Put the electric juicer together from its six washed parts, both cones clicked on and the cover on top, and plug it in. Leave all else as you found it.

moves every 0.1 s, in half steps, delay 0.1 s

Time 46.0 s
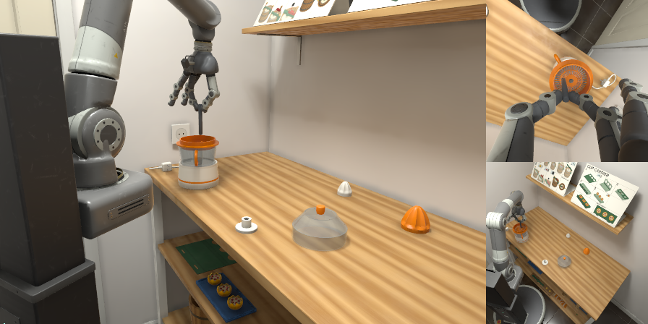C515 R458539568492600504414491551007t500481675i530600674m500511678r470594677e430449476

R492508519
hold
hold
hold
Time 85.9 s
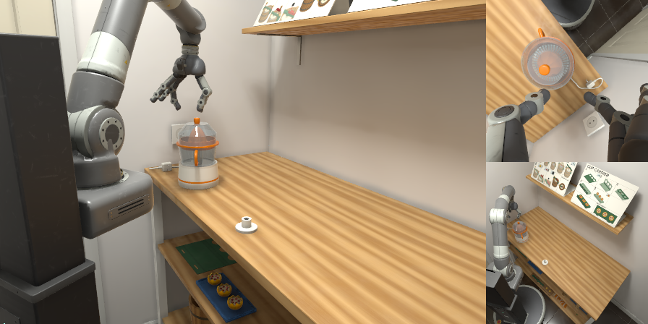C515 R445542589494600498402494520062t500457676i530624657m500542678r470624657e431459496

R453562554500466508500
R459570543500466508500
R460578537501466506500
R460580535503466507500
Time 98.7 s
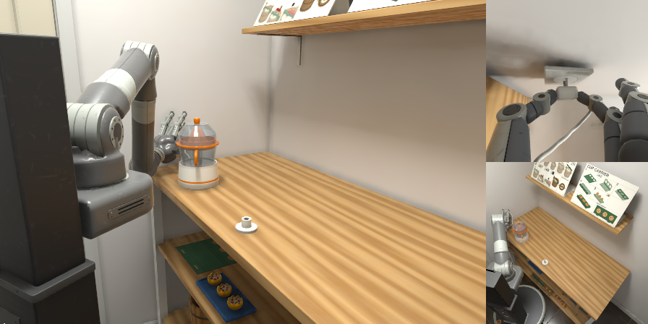C515 R431579632537478590487403482034t500471675i530595676m500527677r470595676e419502535

hold
hold
R494498511
R491498516m500451474
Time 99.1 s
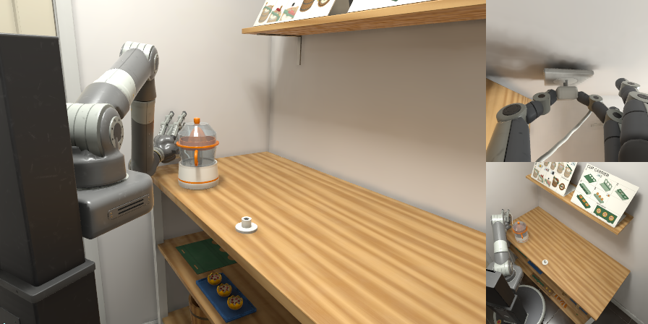C515 R431579633537478590487403482034t500471675i530595676m500528677r470595676e418503535

R488498518
R490498518
R488498520
R485498524
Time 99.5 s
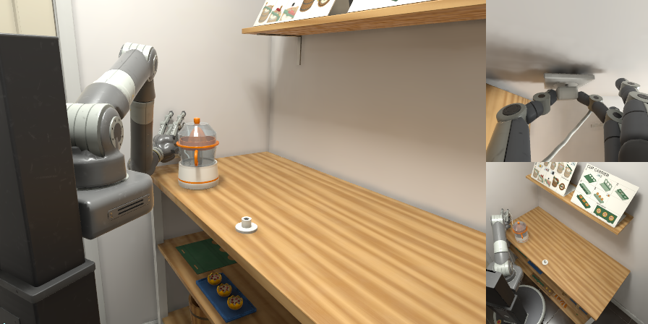C515 R430579635538478590487403482033t500471675i530595676m500528677r470595676e418504535

R484498527
R486498528
R485498524
hold
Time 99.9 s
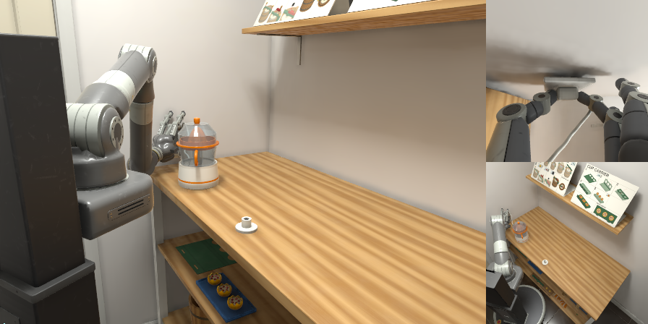C515 R430579636538478590487403482033t500471675i530595676m500528677r470595676e417505536

R483498523
hold
R485498524
R489498516
R494498509500500500500m500451475
R499500504t500522492i500508496m500463484r500508496
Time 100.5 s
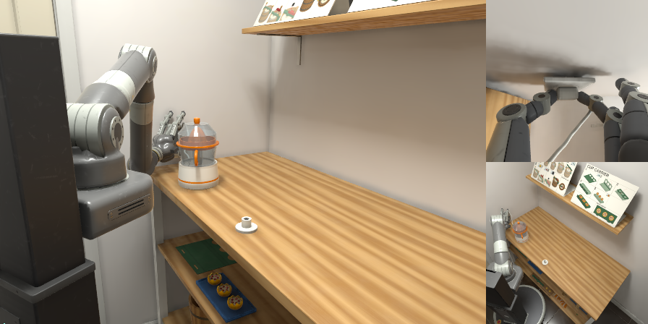C515 R430579636538478590487403481033t500471675i530595676m500528677r470595676e417505536

R502500500t500503498i500517491m500489496r500517491
R502500500t500490501i500521487m500508500r500521487
R498500500t500488501i500519488m500512501r500523484
R492500490t500488501i500515489m500514501r500514489
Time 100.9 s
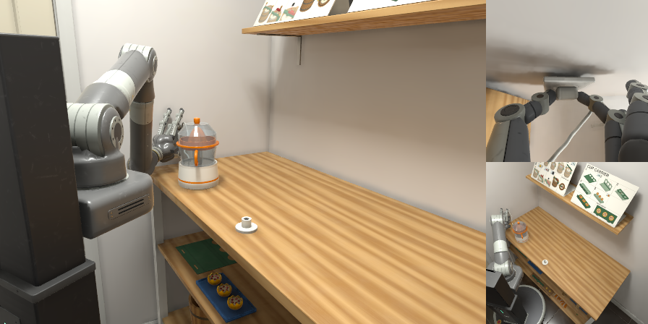C515 R430579636538478590488402482041t500465675i530614665m500529676r470615665e417504535

R480498480t500495501i500510492m500512502r500509492
R468496467t500491501m500515501
R461496460t500485500m500516500
R453492450t500484500m500514500
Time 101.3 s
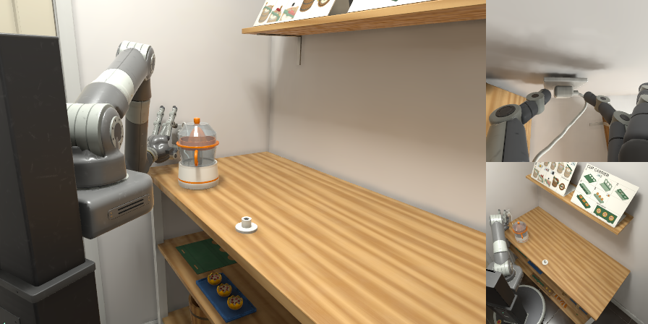C515 R424578629538478590487402482069t500454676i530624658m500547678r470624657e415502534

R444486442i500501499
R445480438e484478491
R451480439
R465482450
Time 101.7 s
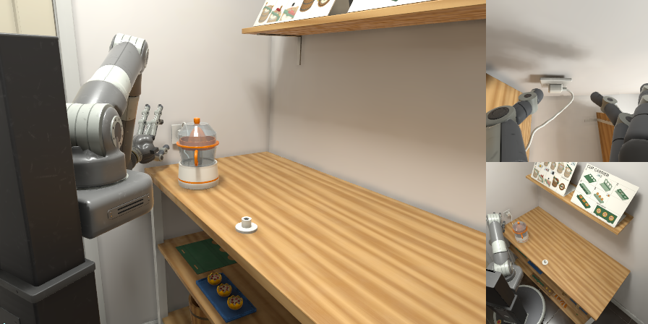C515 R413575617538479590487402482088t500443676i530625657m500555678r470624657e412498533

R475486462
R487492481
R497496495
hold
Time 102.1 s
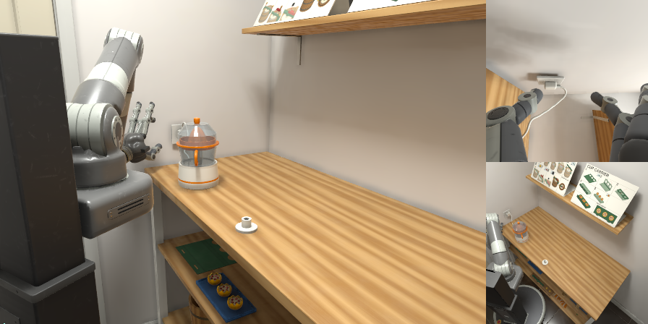C515 R408573611538478590487402482089t500443676i530625657m500555678r470624657e409494531

hold
hold
hold
hold
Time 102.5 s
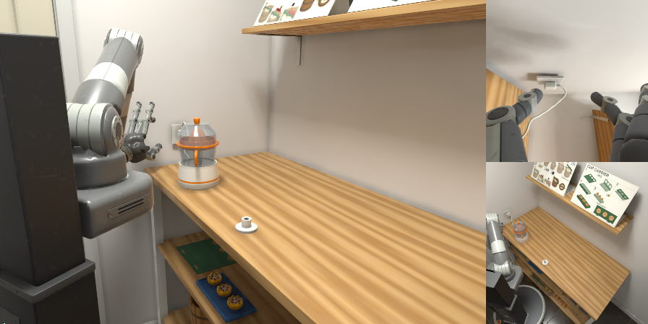C515 R408573611538478590487403482089t500443676i530625657m500555678r470624657e409494531

hold
hold
hold
hold
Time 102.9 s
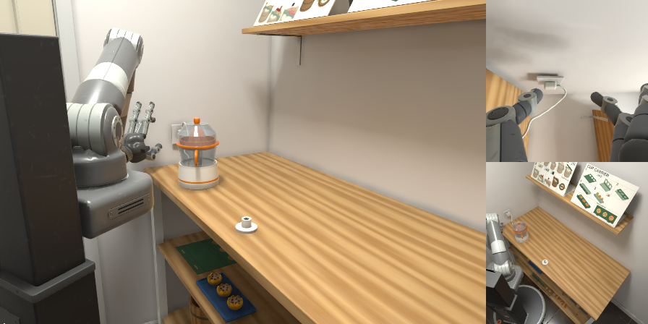C515 R408572611538478590487403482089t500443676i530625657m500555678r470624657e409494531

done
